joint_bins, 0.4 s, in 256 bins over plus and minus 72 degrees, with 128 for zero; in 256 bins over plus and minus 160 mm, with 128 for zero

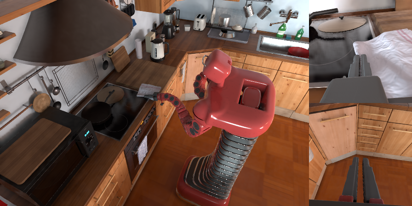R joints 82 15 -30 33 -65 -34 145, 184 -740 1047, 4 -81 -59, -100 -6 0, 8. L joints -32 13 -13 18 -72 -19 49, 722 -177 922, 96 2 -27, 2 -100 0, 2. Torso joints 608. Camera 12 1071 2206, 32 -64 -69, -91 -42 -3

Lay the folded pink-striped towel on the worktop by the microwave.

128 128 128 128 128 128 128 28 144 121 123 137 145 131 91 1 128
